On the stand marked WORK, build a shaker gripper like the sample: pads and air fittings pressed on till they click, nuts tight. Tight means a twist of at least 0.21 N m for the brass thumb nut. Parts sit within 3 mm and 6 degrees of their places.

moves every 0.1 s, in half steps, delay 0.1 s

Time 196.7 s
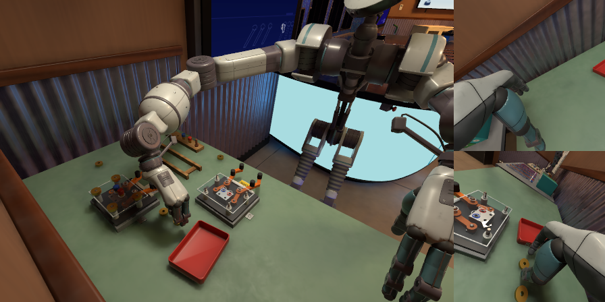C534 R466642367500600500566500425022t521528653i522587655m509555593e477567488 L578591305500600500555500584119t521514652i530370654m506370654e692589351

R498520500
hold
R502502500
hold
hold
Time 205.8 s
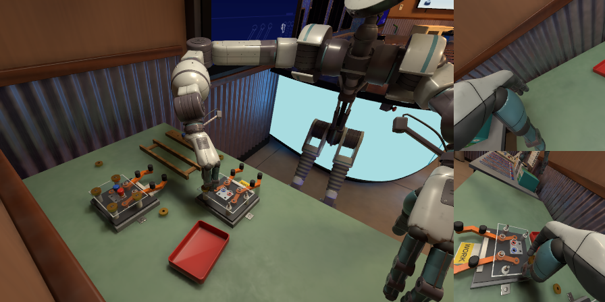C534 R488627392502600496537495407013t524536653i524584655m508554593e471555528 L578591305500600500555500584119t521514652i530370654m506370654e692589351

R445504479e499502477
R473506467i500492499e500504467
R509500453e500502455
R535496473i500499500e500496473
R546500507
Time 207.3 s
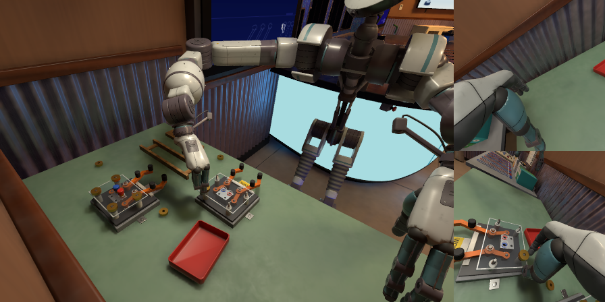C534 R480628387502600496536496407013t522534653i523582655m508554593e471555523 L578591305500600500555500584119t521514652i530370654m506370654e692589351

R535498473i500499500
R541498508
R527498527e498490524
R510500527
R501500515t507505500
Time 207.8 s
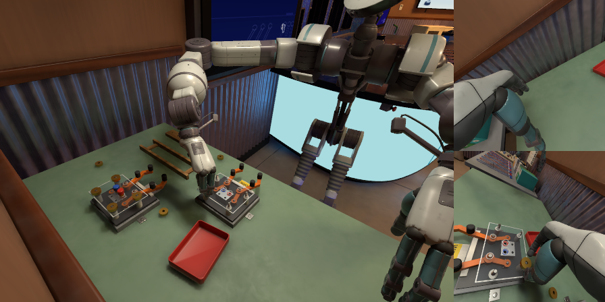C534 R486628387501600496536496407016t519532653i523582655m508554593e471554523 L578591306500600500555500584119t521514652i530370654m506370654e692589351

Rt505504500
R500502500t501502500
hold
R500500502
R496500507
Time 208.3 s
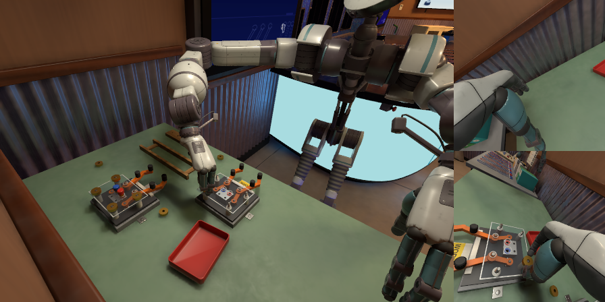C534 R486628388502600496536496407014t523533653i523582655m508554593e471554524 L578591305500600500555500584119t521514652i530370654m506370654e692589351

R489502514
R471502510t499500500
R457502498
R476502472
R507500452i500496500
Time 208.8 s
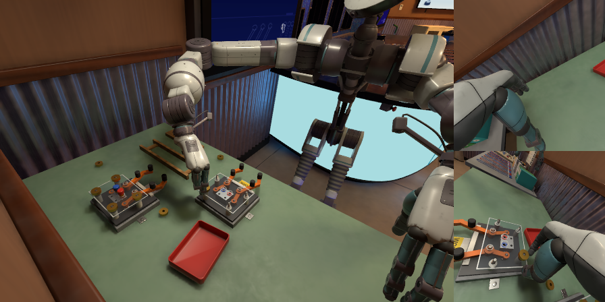C534 R480628387502600496536495407013t522535653i523582655m508554593e471555523 L578591306500600500555500584119t521514652i530370654m506370654e692589351

R534500471i500499500e500494473
R544500504e500488508
R553498521t501500500e500490518
R554500523t508503500i500501500
R531500536t511509499
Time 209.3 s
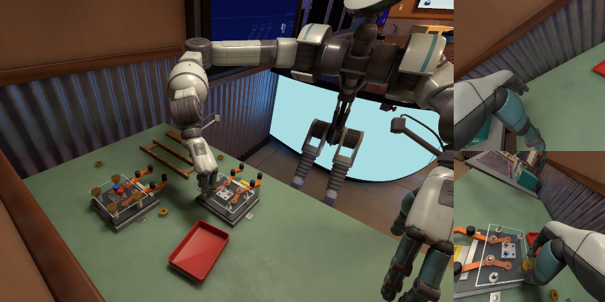C534 R489628386501600496536496407022t514525654i523581655m508554593e471554521 L577591306500600500555500584119t521514652i530370654m506370654e692588351

R496498544t508511499
R467500525t501503500
R454502495t499500500
R447502481t498498500
R445502479t498499500i499495499e499500479
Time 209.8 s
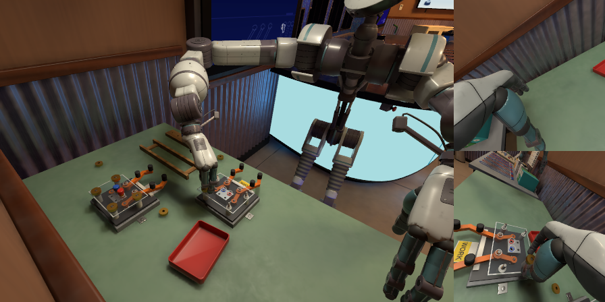C534 R486628390502600496537495407016t523535653i523589656m508554593e471555527 L578591306500600500555500584119t521514652i530370654m506370654e692589351

R475502465t499499500i500491499e500498467
R509500453i500496499e500498455
R535498473i500499500e500496473
R546500507i500501500e500494510
R551498518e499494520
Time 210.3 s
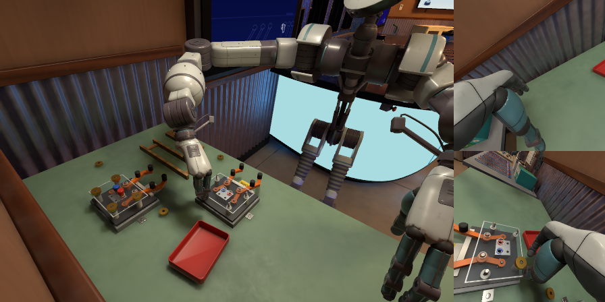C534 R485628384501600496536496407017t515531653i523581655m508554593e471554520 L578591305500600500555500584119t521514652i530370654m506370654e692589351

R553500521t507504500e500494518
R529500536t510510500
R495498546t507511499
R469502526t502504499
R456502494t499500500
